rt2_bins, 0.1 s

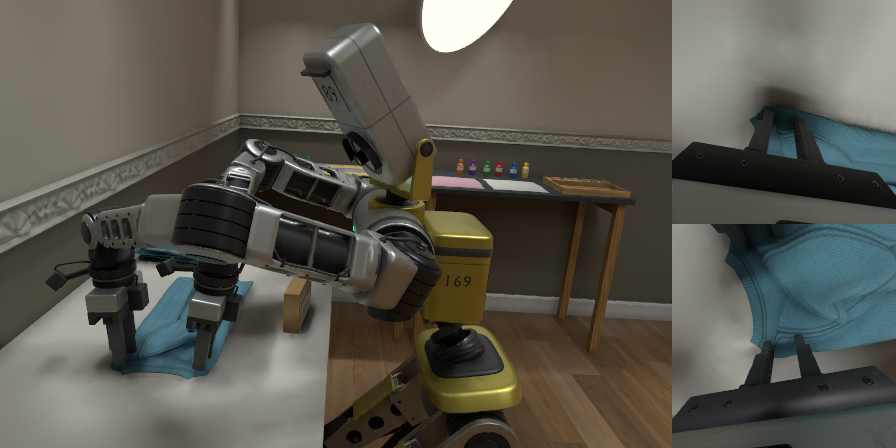R 353 170 798, 15 0 -99, -2 -100 0, 30. L 481 166 797, -8 1 -100, -2 -100 0, 30. Base. Camera 163 977 1255, -1 -96 -27, -100 0 6

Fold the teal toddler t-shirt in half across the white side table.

0 128 128 128 128 128 128 200 128 128 127 128 128 128 198 128 128 128
